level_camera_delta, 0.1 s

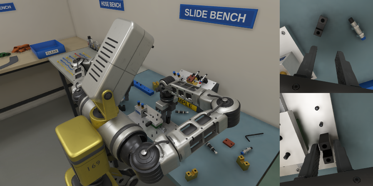R 101 616 678, 0 100 0, 77 0 63, 26. L -112 573 833, -3 100 0, -4 0 100, 34. Base. Camera 659, -3 55 83, 100 6 0

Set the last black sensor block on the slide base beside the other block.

R502472499500500500500 L477510484500514520500 B500500500
